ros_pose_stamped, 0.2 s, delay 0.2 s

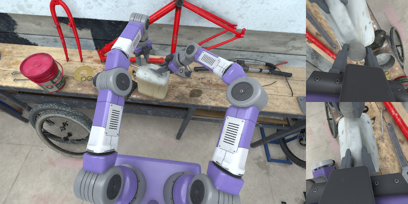R 606 28 240, 16 66 -73, 97 -23 0, 22. L 630 131 262, 0 0 -100, -68 73 0, 39. Camera 35 7 890, 48 5 -87, 11 -99 0
right_pose: {position: {x: 0.6057, y: 0.0285, z: 0.2396}, orientation: {x: -0.730, y: -0.576, z: -0.289, w: 0.226}}
right_gripper: {position: 0.0218}
left_pose: {position: {x: 0.6302, y: 0.1307, z: 0.2625}, orientation: {x: 0.368, y: -0.930, z: -0.001, w: 0.001}}
left_gripper: {position: 0.0393}

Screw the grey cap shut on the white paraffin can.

right_pose: {position: {x: 0.6060, y: 0.0285, z: 0.2397}, orientation: {x: -0.731, y: -0.575, z: -0.289, w: 0.226}}
right_gripper: {position: 0.0003}
left_pose: {position: {x: 0.6310, y: 0.1309, z: 0.2604}, orientation: {x: 0.098, y: -0.995, z: -0.001, w: 0.000}}
left_gripper: {position: 0.0543}
